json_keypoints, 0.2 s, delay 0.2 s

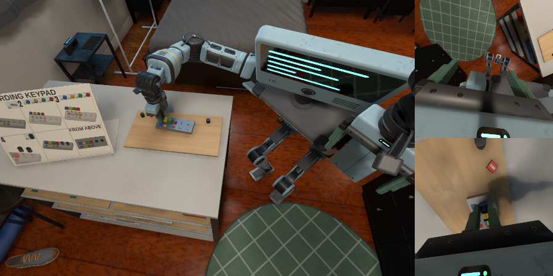R 567 -373 51, 0 -1 -100, -74 -67 0, 17. L 354 248 373, 0 0 -100, 0 -100 0, 110. Base. Camera 693 236 766, -27 -47 -84, -83 56 -4
{"right": {"points": [566.7, -372.7, 171.1, 580.9, -360.8, 51.1, 553.2, -385.7, 51.2]}, "left": {"points": [354.4, 248.1, 493.0, 354.4, 183.1, 373.0, 354.5, 313.1, 373.0]}, "base": [0.0, 0.0, 0.000]}

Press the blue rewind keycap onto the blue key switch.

{"right": {"points": [567.3, -372.4, 156.0, 574.9, -366.3, 36.0, 559.8, -379.8, 36.1]}, "left": {"points": [354.5, 248.0, 492.8, 354.5, 183.0, 372.8, 354.6, 313.0, 372.8]}, "base": [0.0, 0.1, 0.000]}
